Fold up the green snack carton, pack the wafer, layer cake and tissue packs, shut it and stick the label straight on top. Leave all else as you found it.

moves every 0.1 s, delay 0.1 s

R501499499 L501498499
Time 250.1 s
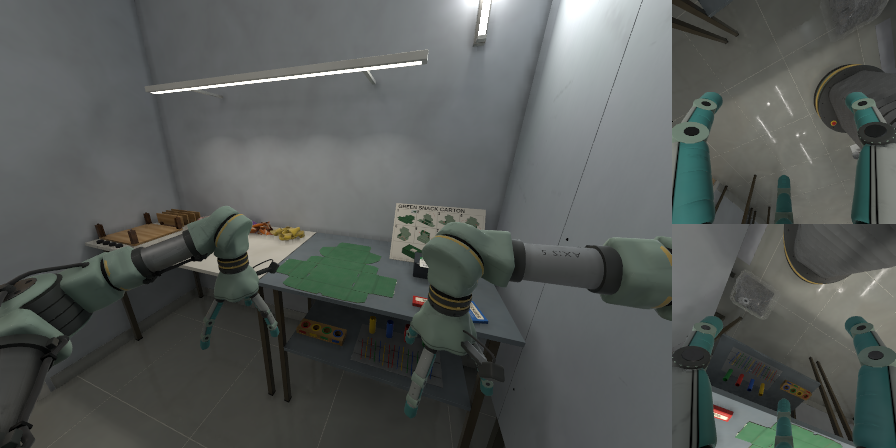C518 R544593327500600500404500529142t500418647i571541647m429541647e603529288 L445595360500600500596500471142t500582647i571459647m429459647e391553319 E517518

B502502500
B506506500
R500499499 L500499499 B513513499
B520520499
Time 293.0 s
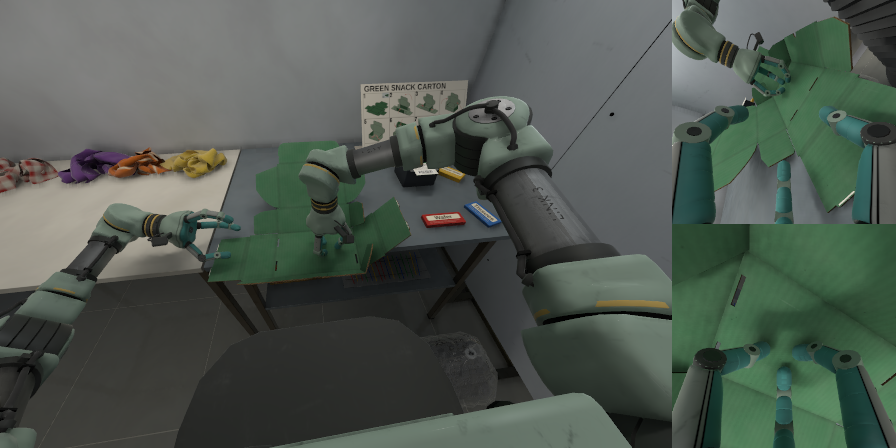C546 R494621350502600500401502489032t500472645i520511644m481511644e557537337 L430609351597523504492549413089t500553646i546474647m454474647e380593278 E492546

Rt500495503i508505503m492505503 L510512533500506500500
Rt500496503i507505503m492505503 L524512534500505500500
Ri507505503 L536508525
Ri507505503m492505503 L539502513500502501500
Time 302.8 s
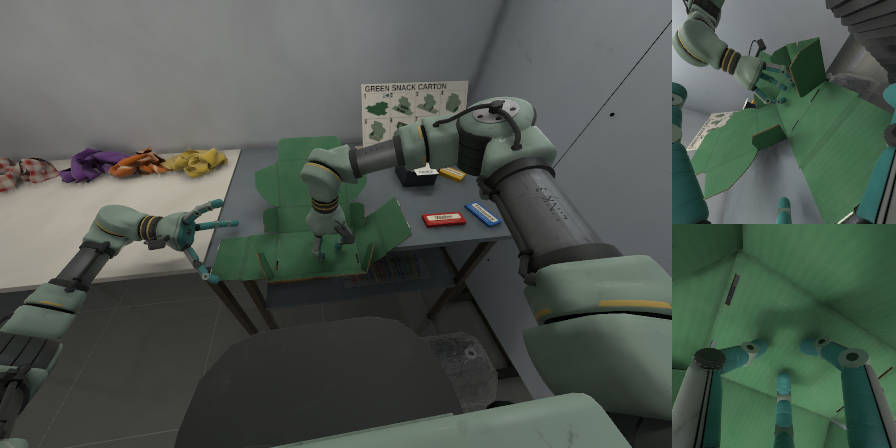C546 R494620350499600500401499488044t500470646i526514646m474515646e559538337 L435605347597523506494549413142t500606629i591447632m407446631e379596273 E492546

Rm495500502 L547502521500502500500t500499501i501499499m501501500
Ri506502503 L551501519500505500500
L552501516500510500500
L550500511500513501500
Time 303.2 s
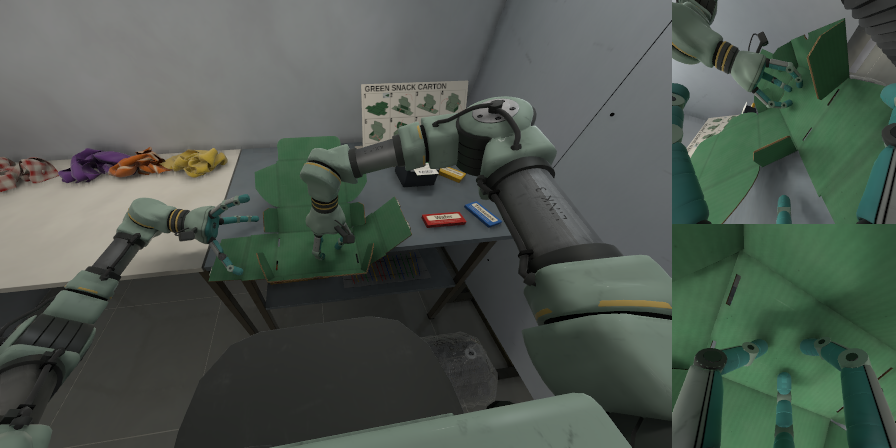C546 R493620350500600500401500488044t500470646i526514646m474515646e559537337 L450606352597522501490549413142t500605630i591447632m409448632e386598282 E492546

Ri506503502 L545499507500515501500
L533499498500512501500
L520499489500507500500m499499499
L509500482
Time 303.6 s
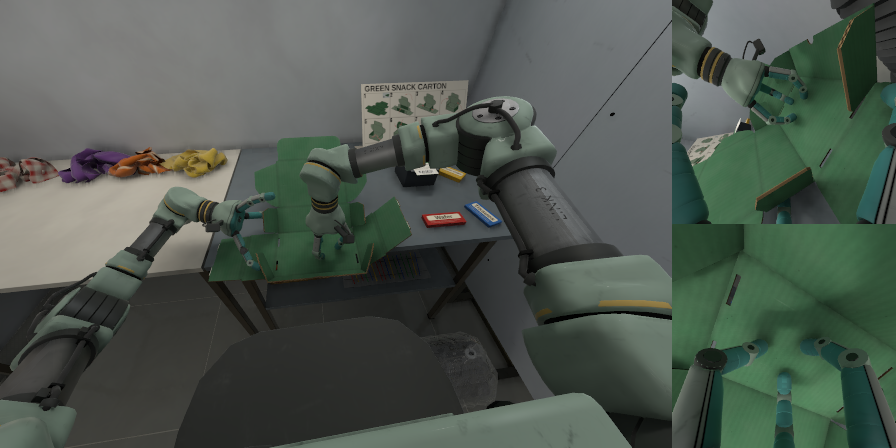C546 R493620350499600500401500488044t500471646i526515646m474516646e559537336 L461606353597523488478549415142t500605630i592447631m409448632e393597290 E492546

Rt500496502i506503503 L505499478
L503499478e493512483
Rt500495502 L504499478
Rm495499502 L504501483501499500500
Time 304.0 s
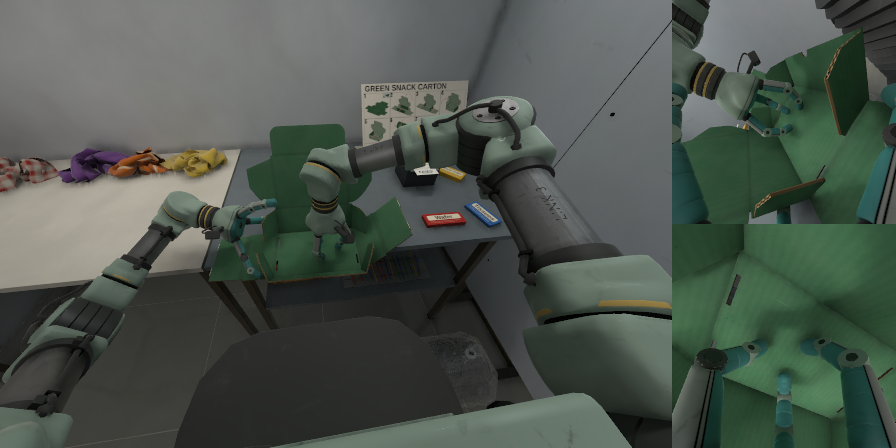C546 R493620350500600500401500488044t500471647i526514647m474515647e559537336 L462606346597523488478549416142t500605630i592447631m408446631e391600285 E492546

L504503488503498500500m499501500
Rt500495501i506504502 L508505492504493500500m499502500
L512505495504487500500m499503501
L515503498502482500500m500504502
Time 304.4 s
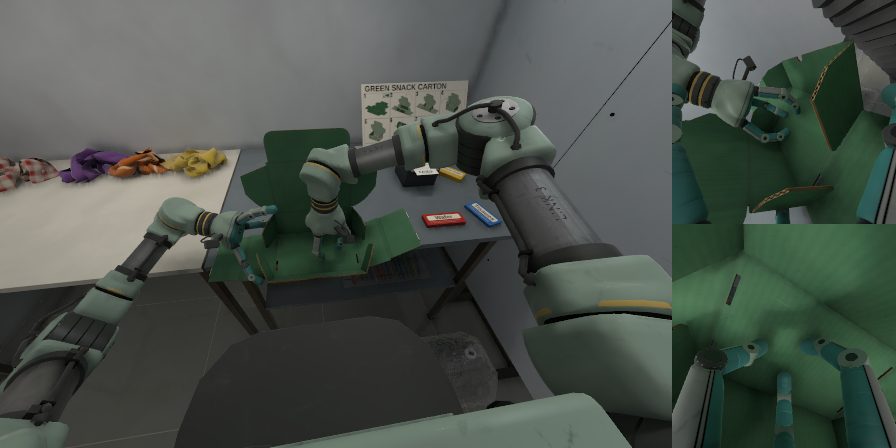C546 R493620350500600500401500488044t500470647i526514646m474515647e559537336 L464607344597524495482553417142t500605630i592447631m407444630e389604280 E492546

L516500500500481499500m500505502
L512492505496485498500m502507503
Ri506505503m494499502 L508485508493491498500m503507504
L504484507493496498500
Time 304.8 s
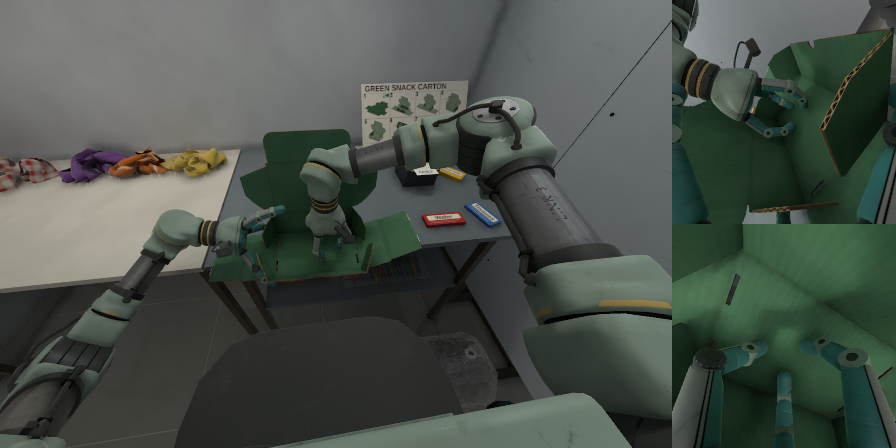C546 R493620350499600500401499488044t500470646i526514646m475515647e559537337 L467606345597523511497553415142t500607628i592447631m407447631e389608274 E492546

L503487505t500497502i498502502m502501502
Ri505506503 Lt500494504i494504505m506499504
Lt500492506i491505507m509500506
Lt500494505i494503505m508502506
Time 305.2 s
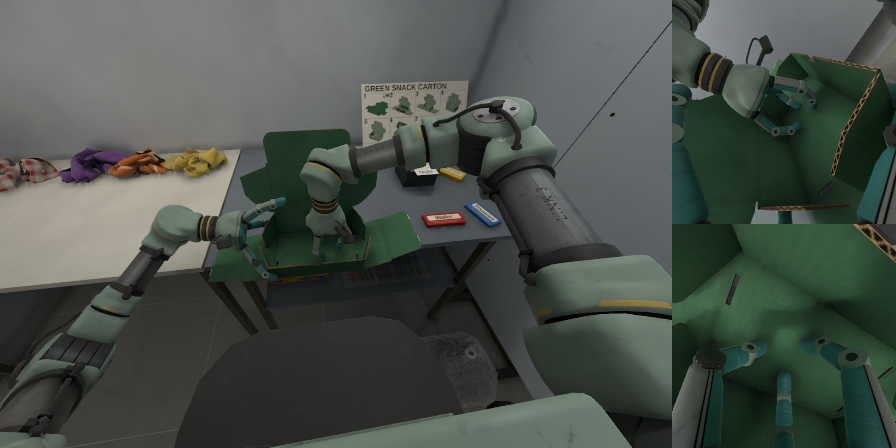C546 R493620350499600500401499488044t500470646i526514646m474515647e559537337 L467604346597523511498549413142t500605630i587450635m407447631e389607275 E492546

Lt500496503i497501502m506502505
Ri505507503 Lt500499501i501499499m504501503
L503498500500500500500t500500499i503498497m503500502
Rm493499502 L503501500t500501499i504498496m502500501
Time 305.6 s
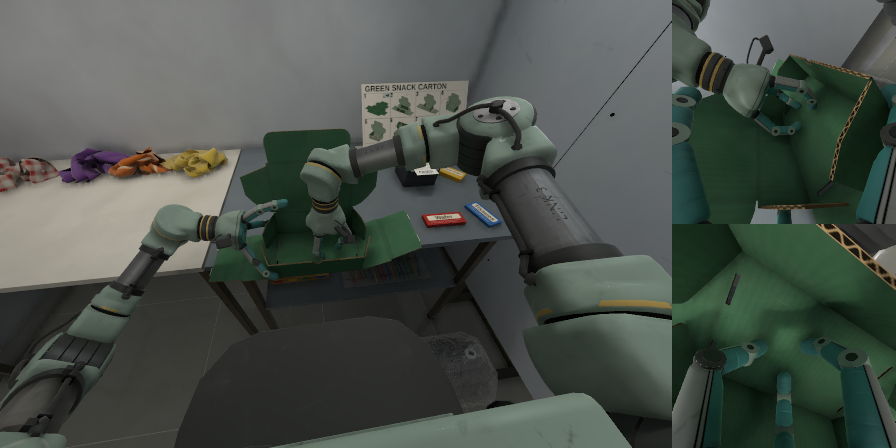C546 R494620350499600500401499488044t500470646i526514647m474515647e559537337 L467604347597523511499549413142t500604631i585450637m407447631e389607276 E492546

L503505500i504498497
L502509500
Rt500496502i505507503 L502511500i502499499
Ri505508503 Lm501502501
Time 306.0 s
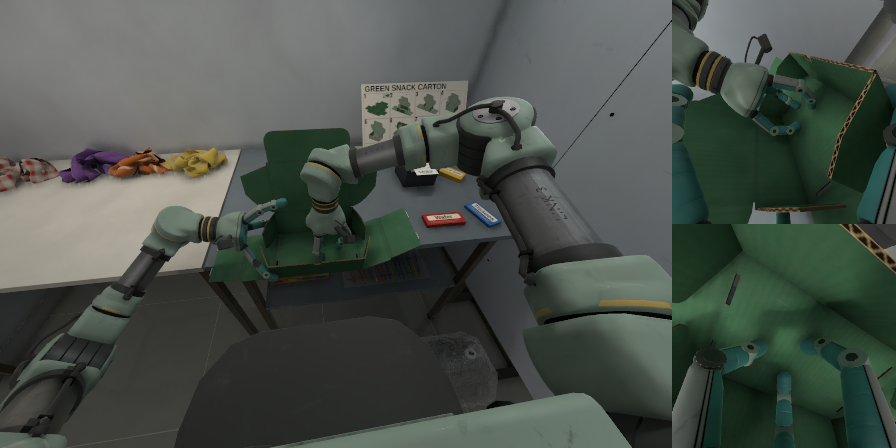C546 R493620350499600500401499488044t500470646i526514647m474515647e559538337 L467605347597523511499549413142t500606629i589448633m408445631e389608275 E492546

hold
Lm500502501
hold
hold
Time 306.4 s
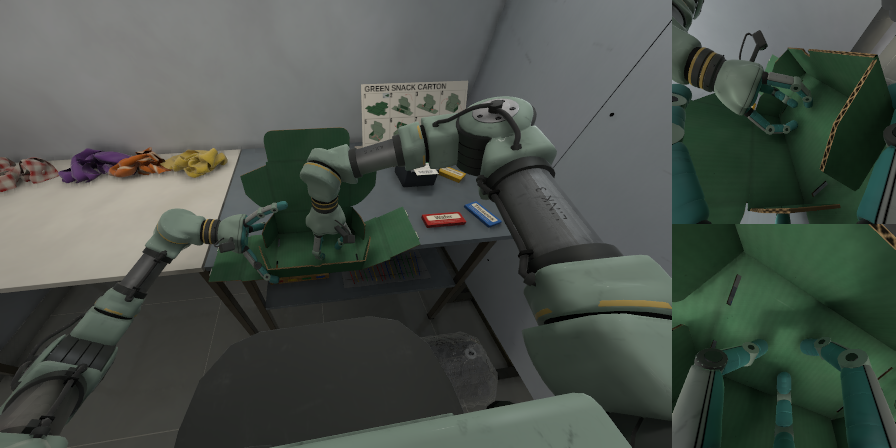C546 R493620350500600500401500488044t500471647i526515647m474515647e559537337 L467607347597523511499549413142t500606629i590448633m408445631e389608275 E492546

hold
hold
R503502499t500495501 Lt500498502i499501501m502503502
R502490498
R503463498i506508502
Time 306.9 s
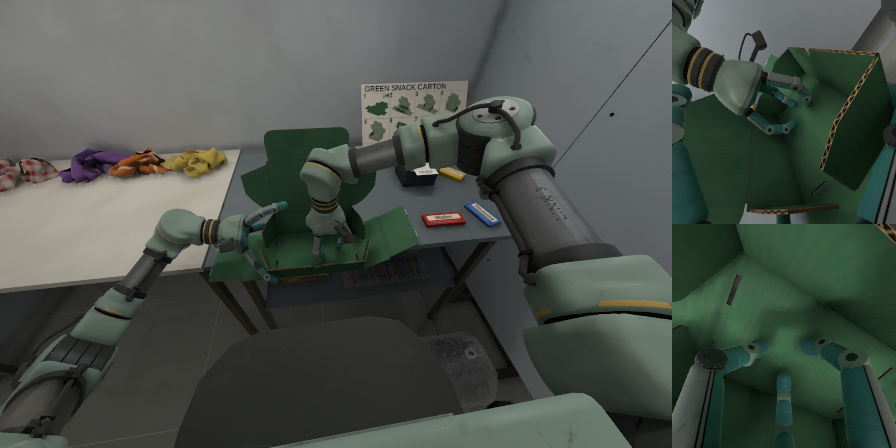C546 R494620350500600500401500488045t500469647i526515647m473515647e559537336 L467607347597523511498549413142t500606629i589448634m408446631e389608275 E492546

R504436497t500505500i498500501m502497501 Lm499502500
R511423494500500502500t500514499i486489498m515495498 Lt500498501
R521428488500500505500t500515499m516495498 Li501500500
R534436482499500509500t500508497i489491495m513495495 Li501499499m499501500
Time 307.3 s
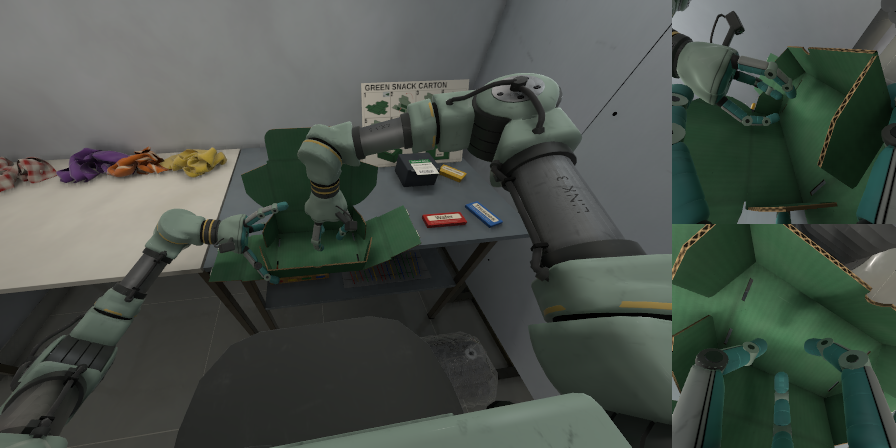C546 R495603348499600500401499488035t500476647i522514648m477511648e564525332 L468607346597523511498549413142t500605630i589449634m409447631e389609274 E492546

R545441476499500513500t500519491i477485486m525487486 L501499500t500499501m499500500
R558453468498501520500t500504499i494496498m505498498 Lm500501500
R568468461497501527500t500510496i488493494m511494494 Lt500498501i498501501m502502502
R575483456497501533500t500493505i508505506m491506506e628541438 Lm503502503
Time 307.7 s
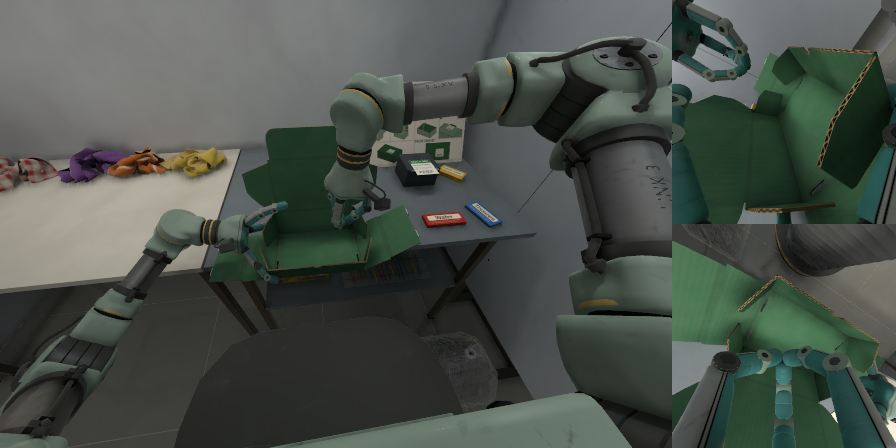C546 R508586341484599499402484489002t500489643i508504642m493504641e591522324 L467607346597523511499549413142t500606630i590448633m407446631e390609274 E492546

R578492457496501536500m492505505e625555421 Lm501501501
R578504469496501538500e611563408 Lt500499501i501500499
R576515487496501539500t500498501
R571528511497501539500 Lm501501501
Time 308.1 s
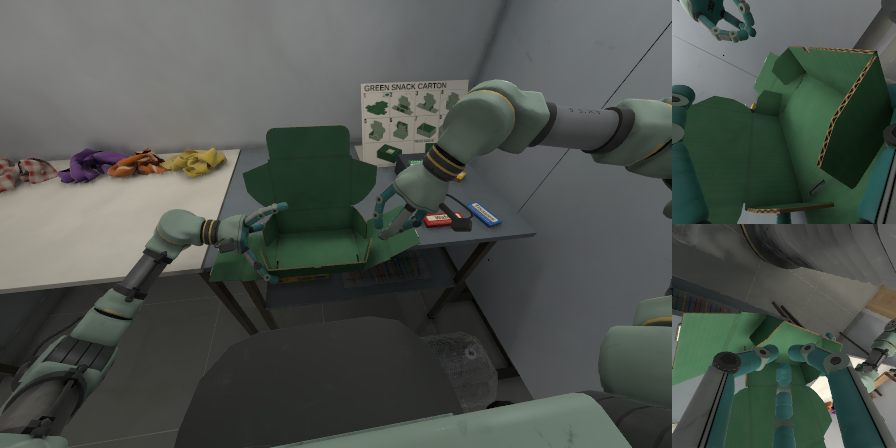C546 R530584330449586495415448491017t500483647i514508647m486508646e627540298 L467607346597523511499549413142t500605630i588449634m407446631e389609274 E492546

R567537530497502538500 Lt500499501
R563543543498502537500 Li501499500
R558546549498502536500
R543548551498502536500 Li501499500
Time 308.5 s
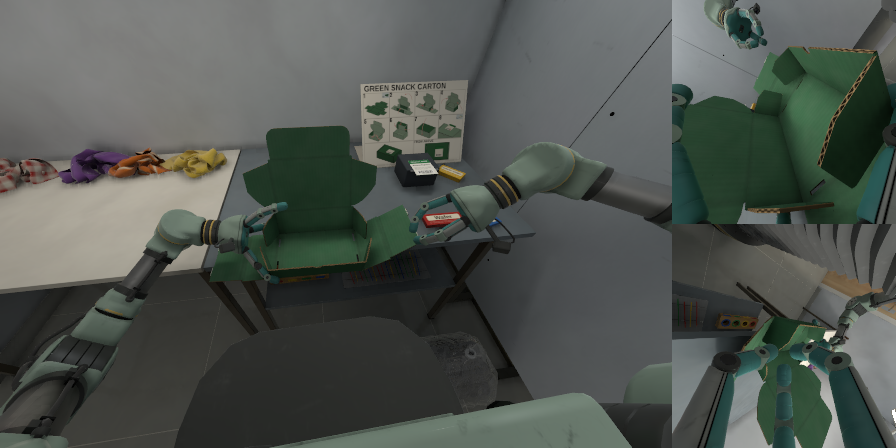C546 R550594338419558493442418495018t500483647i515508647m485508646e636553284 L467607346597523511499549413142t500606630i590448633m407446631e389609274 E492546

R524548552499502536500
R494539541500502530500 Lt500498502i498501501m502502502
R468527527501502522500t500497500i503502500m497502500 Lt500496502i496502502m503503503
R454508511501502513500t500493500i506504500m494504500 Li496502502m504503503
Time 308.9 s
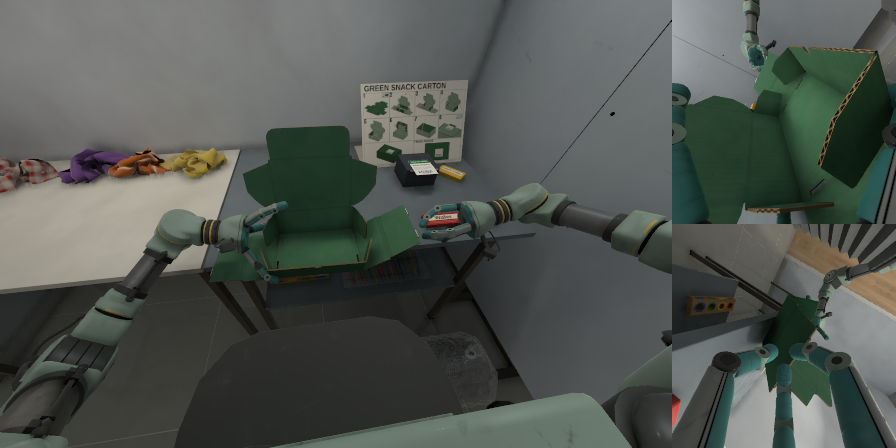C546 R557608353403525493475403498018t500483647i515508647m485508646e628566295 L467607346597523511498549413142t500606630i589448634m408446631e389609274 E492546

R453493501t500497500i502502500m498501500 Lt500498501i499501500m502502502
R458483497500501503500t500491500i508505500m492504500e493498511 Li501500499m501501501
R462481495500500502500t500497500i503502500m497501500 Lt500500501i502499499
R463482495500500503500t500490500i510506500m491505500 Li502499499m500501500
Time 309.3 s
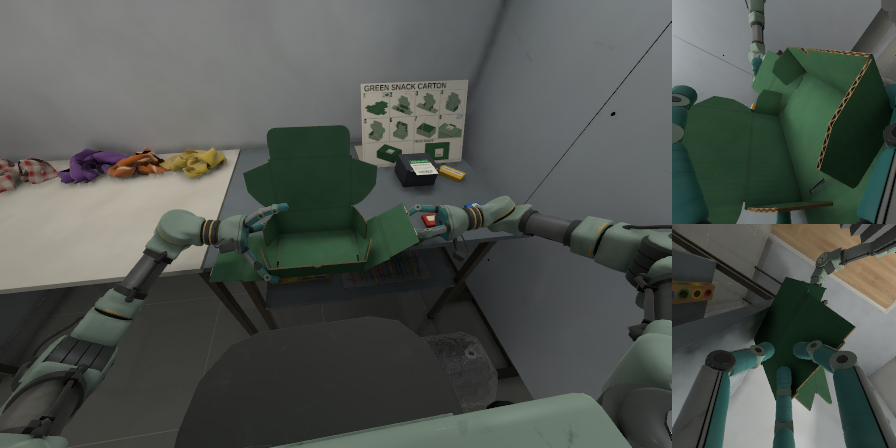C546 R543607354402517494483401498032t500475647i521512647m479512646e626567299 L467607346597523511499549413142t500605630i587450634m408446631e389609274 E492546

R462483495500500503500t500498500i503502500m498502500 Lt500499501i502499499
R461485494500500503500t500491500i510506500m491505500 Lm499500500
R460487494499500503500t500487499i516509499m488507500
R461490494499500503500t500487500i517510499
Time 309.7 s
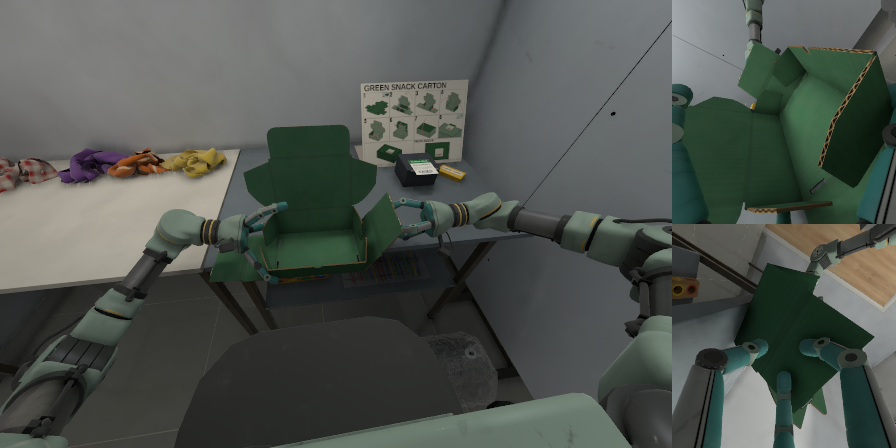C546 R531602353401514494486401498049t500467647i528516647m472516646e624567301 L467607346597523511498549413142t500606629i589448633m407446631e389609274 E492546

R463493494i514509499 Lt500499501
R468495495500500499500i508505499m497502500 Lm502502502
R474498496501500495500i503502500 Li499501501m503502503
R482499497501500494500i497498501 Lm503502502
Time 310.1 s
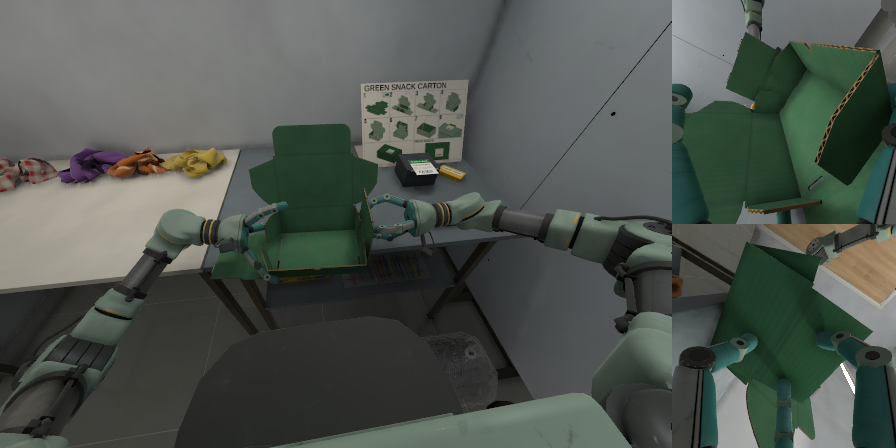C546 R520600352401512494488401499074t500457647i544525645m463521646e621568305 L467607346597523511498549413142t500606630i589448633m407446630e389608274 E492546

Ri494496501m499501500
Li500499500
Ri495497501 Li501499499m501500501
Ri495498500
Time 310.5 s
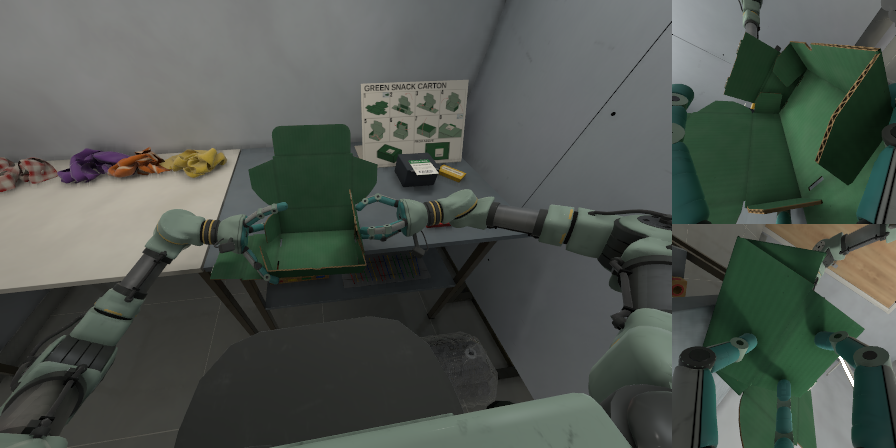C546 R517600351402517494483401498072t500457647i540522646m463522646e620567306 L467607346597523511499549413142t500606630i589449634m407446631e389608274 E492546

hold
Lt500499500
Ri497499500
L502498500500502500500m501500501
L505496500500504500500t500501500m499500500
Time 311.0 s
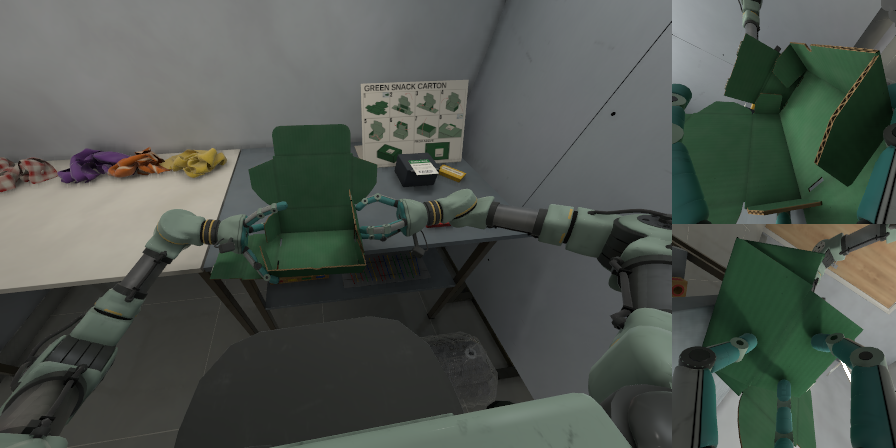C546 R517600351402517493483401498070t500457647i537522646m463522646e620567306 L467607346597523511498549413142t500606629i590448633m406445629e389608274 E492546

L505492500t500503498i502499498m499499499
L505489500500503500500t500504497i504498497
Ri501500500 L503490499i503498498
L502492499
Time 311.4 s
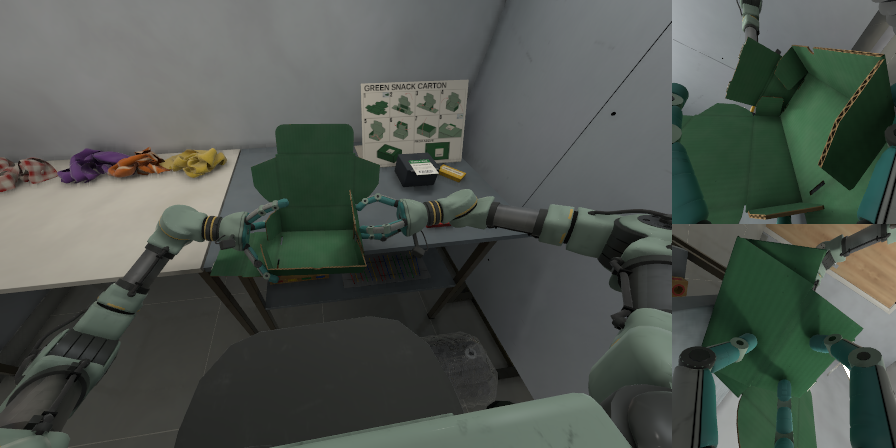C546 R517600351402517494483401498069t500457647i535521646m463522646e620567306 L468605347597523508496549413142t500609627i593446631m403444627e390607277 E492546

Ri502501500m500499501
Lt500497503i497502502m502501502
Lt500499500i490506507
Rt500500499 Li490506507
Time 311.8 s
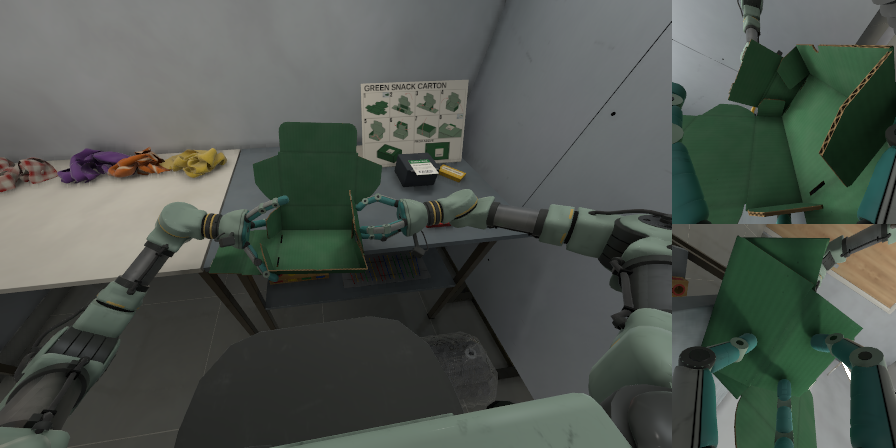C546 R517600352402517494483401498070t500457647i537521646m463522647e620567306 L469604347597523508495549413142t500608628i590448633m403444627e389607277 E492546

Rm499500500 Lt500499501i500500501m504502504
Lt500496503i500500501m508504507
hold
R499498498500500499500 Lt500493505i494503503m511506509
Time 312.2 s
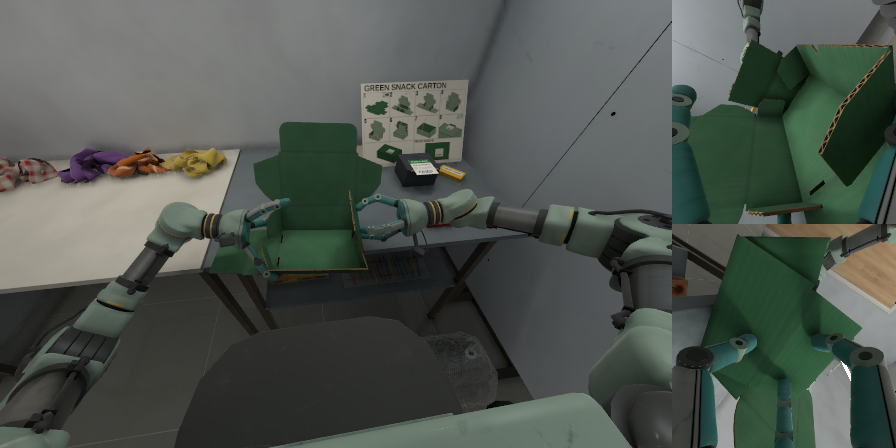C546 R517600352402517494483401498070t500457646i537522646m463521647e620567306 L469604347597523508495549413142t500607628i587450636m404444628e390607277 E492546

R498499495501503494500t500500501 L500500498
R497498491502505488500 L501501498m508505507
R495498490502505482500m498499500 L501501498i499501500
R493498492502504479500
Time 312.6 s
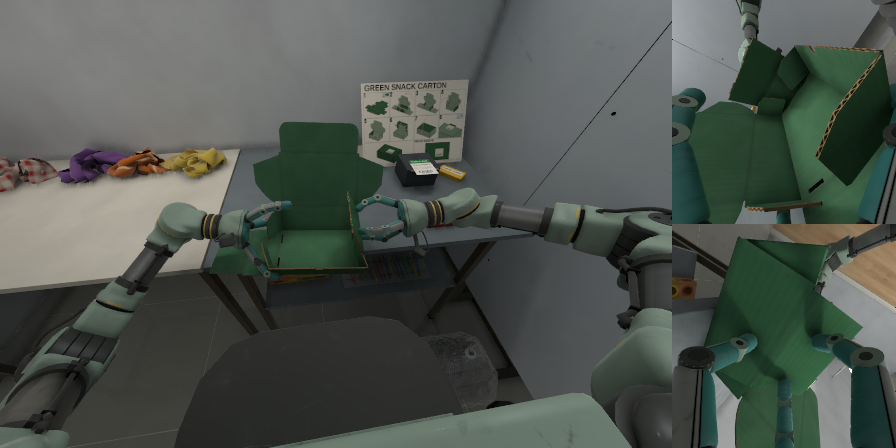C546 R517601350403526498474403498070t500457647i537522646m463521647e622563305 L469605346597523508495549413142t500605630i581453639m407445630e389607277 E492546

R493498496502502483500m499500500 Lt500495504i499501501m507506506
Ri501499501m500501500 Lt500494504i498501501
Ri502498501m501501500 Lt500492505i497502502m507507506
Lt500490507i495503503m508508507
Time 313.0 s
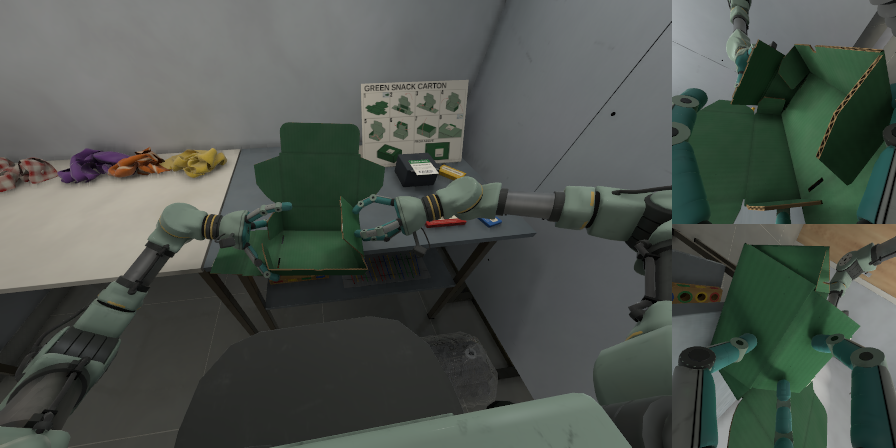C546 R516601349408539500461408497070t500457647i537522646m462522647e622555306 L469605347597523507495549413142t500605630i580454639m408446631e390607277 E492546

Lt500490507i494503503m509508508
Lt500489507i494503503m509509508
Lt501489507i495503502m510510508
R499499499500501499500 Lt501488507i495503502m511510509
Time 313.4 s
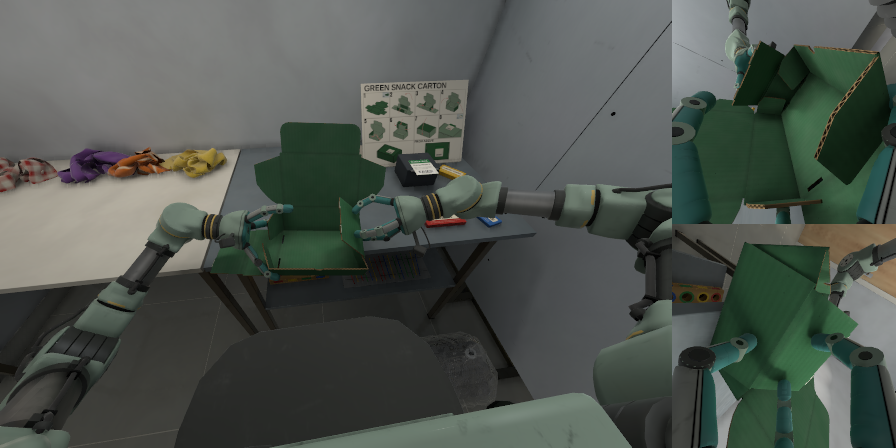C546 R516601349408540500460408497070t500457647i537521647m463522647e621555307 L469605346597523507494549413142t500604631i573457643m409446631e390607277 E492546

Lt501488507i495503502m512511509
Lt501487508i495503502m512512510
Lt501487508i495503502m513513510
hold
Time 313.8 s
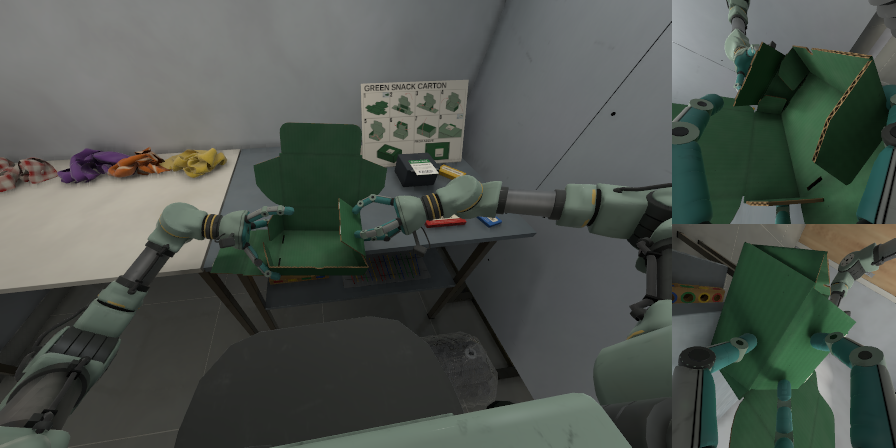C546 R516601349408540500460408498070t500457647i538520647m463522647e621554307 L468605346597524507494549413142t500602632i567461645m411446632e390607277 E492546

hold
Ri501501501 Lt501482510i492505503m519517512
Lt501482510m518515511
Ri500501501 Lt501485509i496502502m515512510
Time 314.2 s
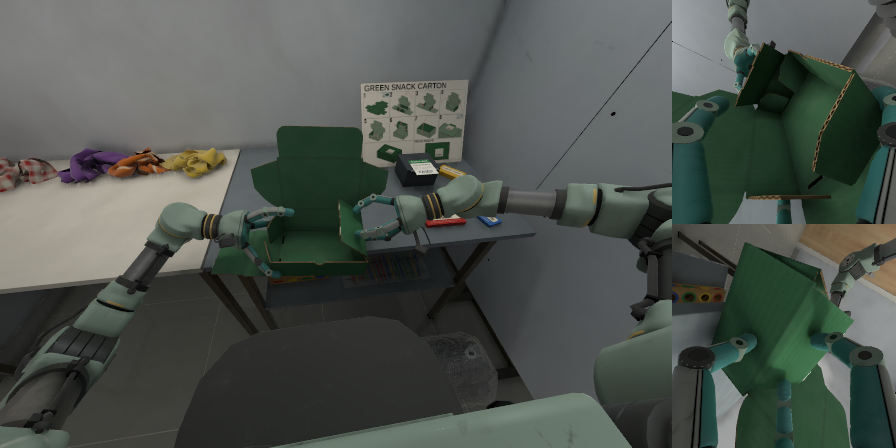C546 R516601350409541500459409498071t500456647i538521647m463522647e622554306 L468605346597524507494549413142t500597636i561465648m414450635e389606277 E492546

Ri500501500 Lt501489506i505497499m510509507
Rt500501500 Lt501492505i510495497m506507505
Rt500502500 Lt501494504i511494496m505506504
Lt501495504i510495497m504504504
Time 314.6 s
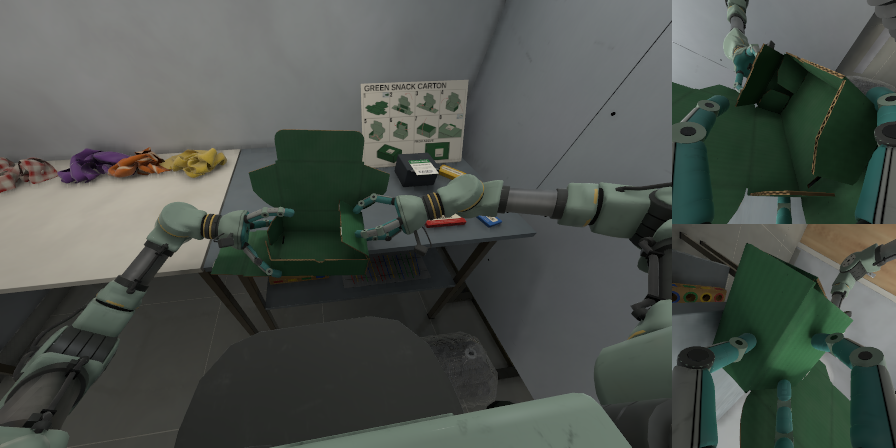C546 R517601350409541500459409497071t500456647i537522647m463522647e622554306 L468605346597524507494548413142t500597637i568461646m414451635e389606277 E492546

Lt501495503i508495497m504503504
Lt501496502
Li504498498
Lt500496503i498501501m511506507
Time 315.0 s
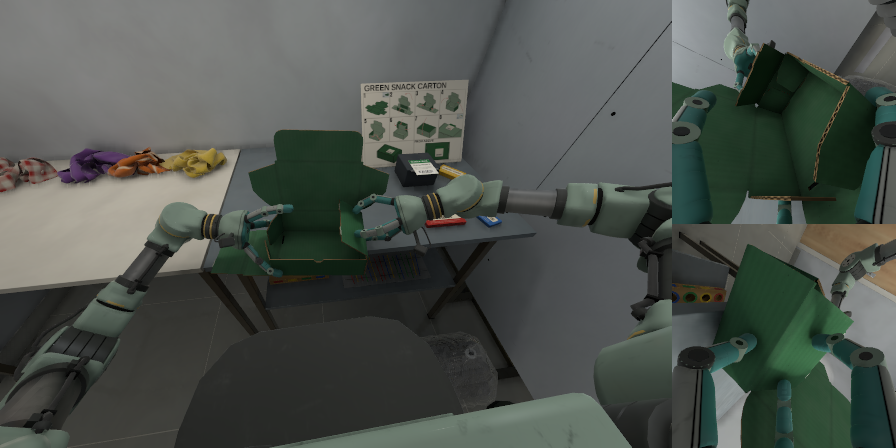C546 R516601349409541500459409498071t500457647i537522647m463522647e621554306 L468605347597524507495549413142t500596637i576456643m411450634e389607277 E492546

Lt500492505i490506504m517509510
R497499498501500500500i500499500 Lt500486506i482511506m524513512
R497499496501502497500t500502500 L502500498t500483507i480512506m526516513
R497499493501504494500 L502502499t500489505i491505503m520514511
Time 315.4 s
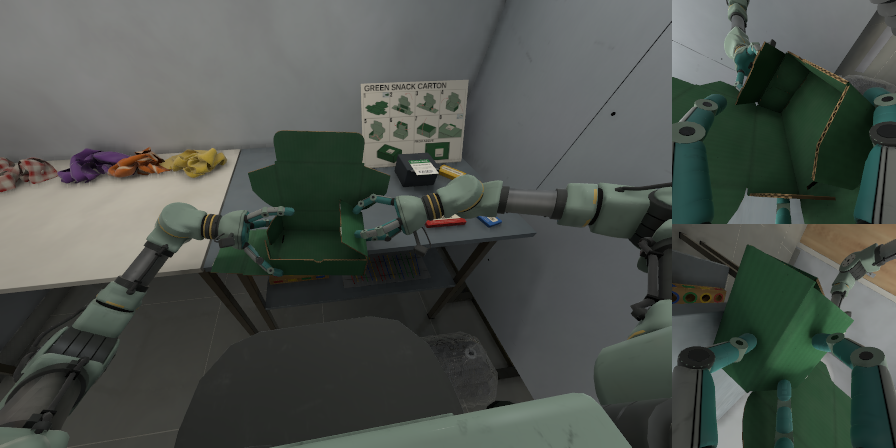C546 R516601349409541501459409497071t500457647i538522647m463522647e622553306 L468605347597524508495549413142t500592639i561466648m417450637e389607277 E492546

R498498492501505493500i500499500m500499500 L503503498t500495503i504497499m512510508
L503504498t500498501i512493496m507508505
Ri499499501 Lt501499501i513492495m504507504
R498499498 Lt501499501i511493496m502505503
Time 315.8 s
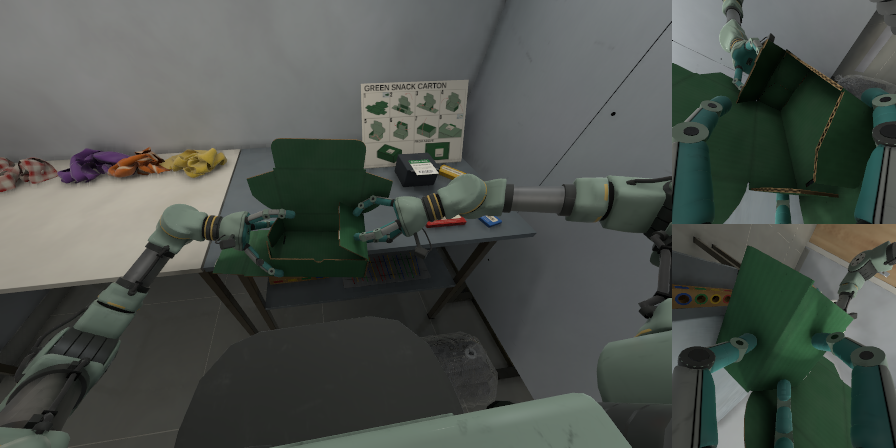C546 R516601348412547505453412499071t500457647i538521646m463521647e622549306 L468606347597524508495549413142t500594638i567461646m418452638e390607277 E492546

R498499499500500500500 Lt501499501i509495496m502504502
Lt501499501m502503502
Ri499500500 Li504498498m502502502
Li503498498m502502501
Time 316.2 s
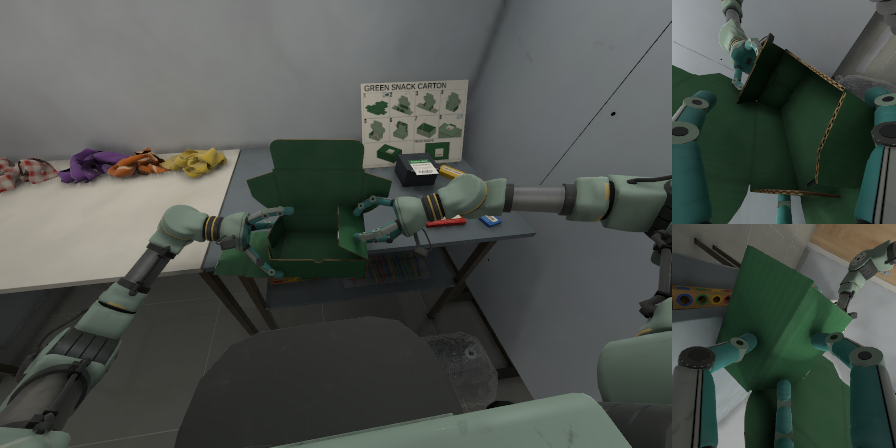C546 R516601348412547504453412499070t500457647i538521647m463521647e622549306 L468606347597523507495549413142t500596638i576456643m416452637e390607277 E492546

hold
Ri499499500 Lt500499500i502499499m502501501
R498499499500500499500 Lt500497502i499501501m504503503
R496499495500501490500 Lt501494503i494504503m508505505
R494499491501502479500t500503500i497498500m502499500e479451515 Lt501491504i489506505m512507507
